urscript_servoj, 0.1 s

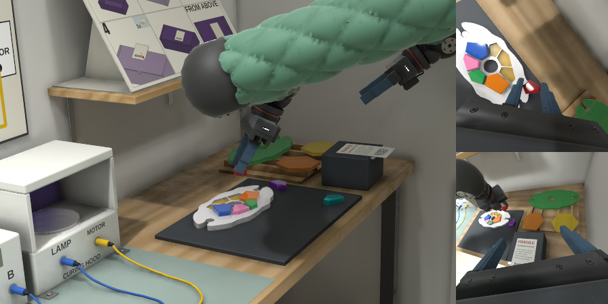R joints 104 -9 143 144 145 102 -156, 497 -382 188, 77 24 -59, 21 -97 -11, 110. L joints 71 8 -99 92 -136 92 120, 731 -165 71, 42 21 -88, 50 -87 3, 34. Torso joints 798. Camera 175 1313 578, 35 -89 -29, -93 -35 -4
servoj([1.8234, -0.1579, 2.5021, 2.5167, 2.5271, 1.7760, -2.7186]) # right
rq_move(0) # right
servoj([1.2312, 0.1370, -1.7235, 1.6079, -2.3716, 1.6022, 2.0900]) # left
rq_move(175) # left
set_torso([0.798])

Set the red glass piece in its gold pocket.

servoj([1.2572, 0.1822, -1.7564, 1.6601, -2.3855, 1.5192, 1.9700]) # left
rq_move(255) # left
